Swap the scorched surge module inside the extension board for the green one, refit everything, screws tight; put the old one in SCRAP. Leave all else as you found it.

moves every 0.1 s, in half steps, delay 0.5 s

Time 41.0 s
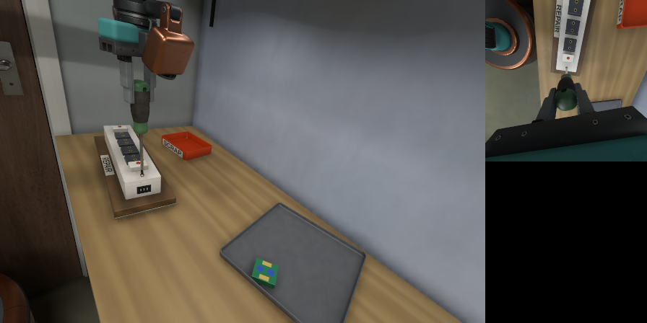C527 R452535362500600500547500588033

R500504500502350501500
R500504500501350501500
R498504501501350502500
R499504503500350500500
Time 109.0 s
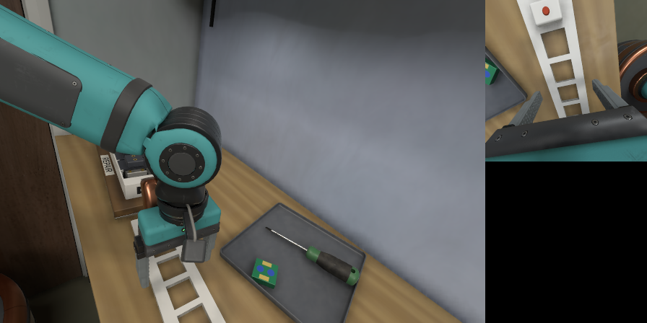C527 R486590313500600500418500443096

R447412573
R430442598
R421468611
R417488617
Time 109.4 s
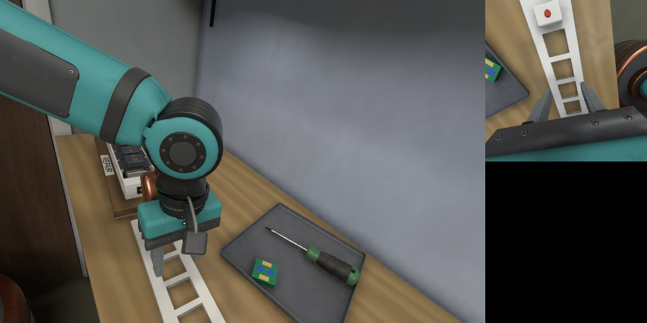C527 R486586314500600500418500443053

R415496619
R415498619
R415498619
R415498619
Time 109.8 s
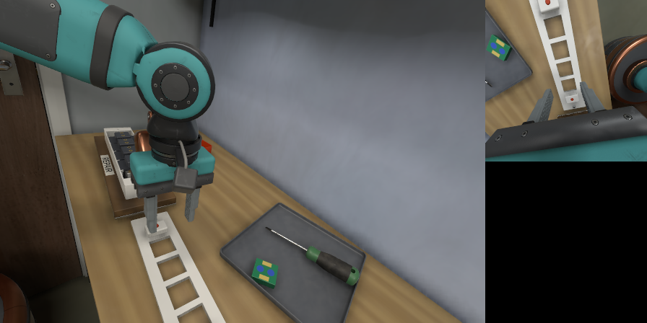C527 R479572324500600500418500443053

R416498619
R415500619
R415500619
R417498617
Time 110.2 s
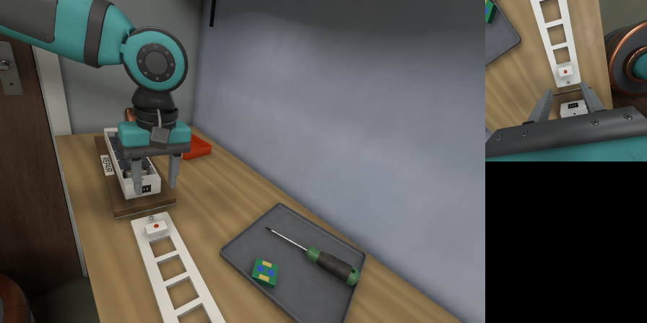C527 R466570343500600499418500443053

R415498619
R415498619
R416500619
R415500619
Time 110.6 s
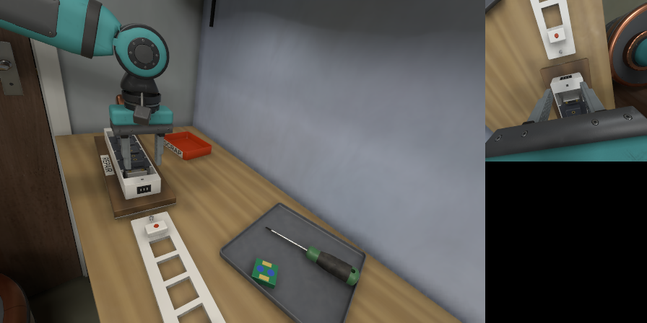C527 R452570362500600499418500443053

R417500617
R419504614
R426510604
R442518581
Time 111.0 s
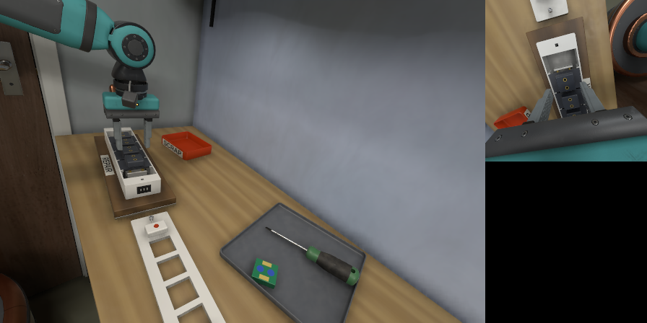C527 R439570381500600499418500443053

R461522556
R480516530
R492510512
R496502502
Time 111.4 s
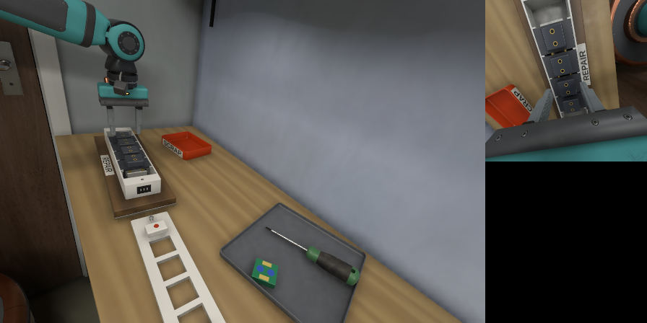C527 R425570400500600499418500443053

hold
hold
hold
hold
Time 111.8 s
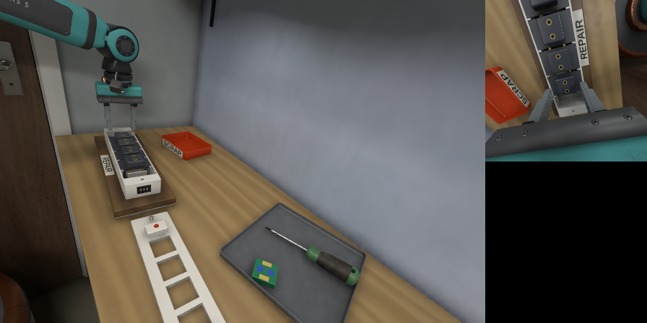C527 R418573412500600500418500443053

R501498496
hold
hold
hold
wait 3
